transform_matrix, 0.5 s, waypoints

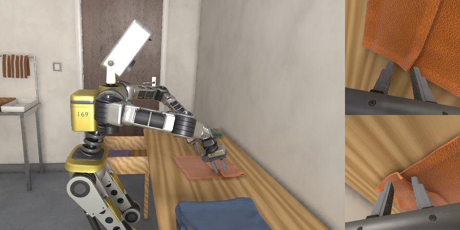R 573 -80 812, 47 7 -88, -82 41 -40, 34. L 533 167 812, 45 7 -89, -88 -14 -46, 34. Base. Camera 171 -1209 1363, 13 96 -24, 99 -12 5
right matrix: -0.331 -0.820 0.467 0.573 -0.909 0.409 0.074 -0.080 -0.251 -0.400 -0.881 0.812; gripper: 0.034
left matrix: 0.160 -0.876 0.454 0.533 -0.987 -0.143 0.072 0.167 0.001 -0.460 -0.888 0.812; gripper: 0.034
base: 0.000 0.000 0.000

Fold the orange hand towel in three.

right matrix: -0.018 -0.961 0.275 0.531 -0.998 0.033 0.048 -0.087 -0.056 -0.274 -0.960 0.892; gripper: 0.040
left matrix: 0.159 -0.951 0.264 0.492 -0.987 -0.154 0.040 0.159 0.002 -0.267 -0.964 0.892; gripper: 0.040
